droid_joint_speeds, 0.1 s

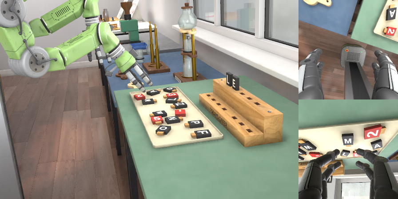R joints -28 -39 46 96 4 -92 -19, 448 -111 83, 56 -14 -81, 27 96 1, 40, tips 18 -29 147, 18 28 147, -18 28 146, -18 -28 146. L joints -4 -55 77 92 126 144 -136, 346 169 147, 6 -5 -100, 10 -99 5, 126, tips 18 74 147, 18 -74 147, -18 -74 147, -18 74 147. Torso joints 758. Base. Camera -14 -1406 460, 33 89 -31, 93 -36 -8

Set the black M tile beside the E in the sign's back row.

[0.00, 0.00, 0.00, 0.00, 0.00, 0.00, 0.00, 0.68, 0.000, 0.000, 0.000, 0.000, 0.000, 0.000, 0.000, 0.000, 0.000, 0.000, 0.000, 0.000, 0.00, 0.00, 0.00, 0.00, 0.00, 0.00, 0.00, 0.00, 0.000, 0.000, 0.000, 0.000, 0.000, 0.000, 0.000, 0.000, 0.000, 0.000, 0.000, 0.000, 0.000, 0.000, 0.000, 0.00]
